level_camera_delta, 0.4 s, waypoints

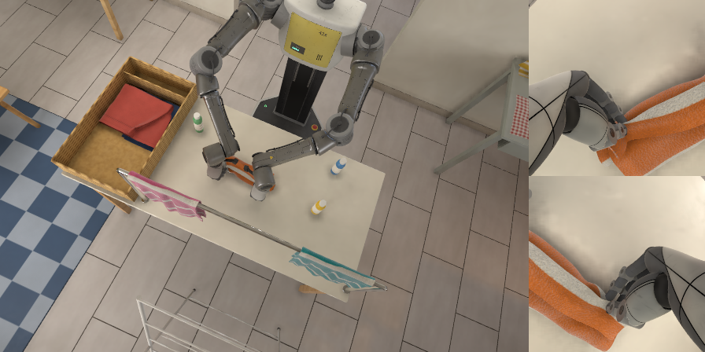R -50 1368 544, 25 76 60, -30 65 -70, 0, tips 18 45 133, 26 62 135, 6 61 134, -12 56 131. L 122 1369 462, 25 76 60, 29 -65 70, 0, tips 18 -48 132, 23 -62 136, 5 -61 135, -11 -56 132. Base. Camera 2218, 10 93 34, 99 -10 0

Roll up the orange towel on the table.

R495480490487500505500t503528486i496482493m500492496r501501500 L495480490486500507500t503474487i498519492m500507496r500501500 B500500500
